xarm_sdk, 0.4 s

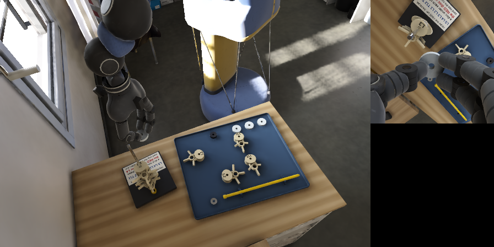R 333 -990 365, 0 0 -100, -27 96 0, 11, tips 0 -17 177, 15 17 179, -15 16 178. Base. Camera 742 -1154 935, -46 37 -81, 74 67 -11
arm.set_servo_cartesian([333.4, -990.1, 365.2, 179.9, 0.3, -164.3])
arm.set_gripper_position(61)
arm.move_thumb(0.0, -16.8, 176.5)
arm.move_index(15.2, 17.0, 178.5)
arm.move_middle(-15.2, 16.0, 178.4)
base.move(0.0, 0.0, 0.0)

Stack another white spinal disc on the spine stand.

arm.set_servo_cartesian([333.0, -1027.3, 370.7, 180.3, 0.0, -160.7])
arm.set_gripper_position(0)
arm.move_thumb(0.0, -3.5, 170.8)
arm.move_index(15.2, 5.3, 173.8)
arm.move_middle(-15.2, 4.4, 173.7)
